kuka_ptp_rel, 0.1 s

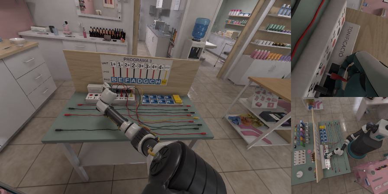R joints 31 31 76 -20 -49 -21, 589 -605 81, 8 -89 -44, 100 9 0, 0, tips 18 36 106, 20 56 107, 7 45 62, -10 43 55, -22 42 51. Torso joints 244. Base. Head -62 34. Camera 95 -83 574, 31 -73 -61, -88 -46 11

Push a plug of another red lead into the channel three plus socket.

PTP_REL {A1 0.60, A2 -0.21, A3 -1.58, A4 -0.41, A5 1.08, A6 0.19}
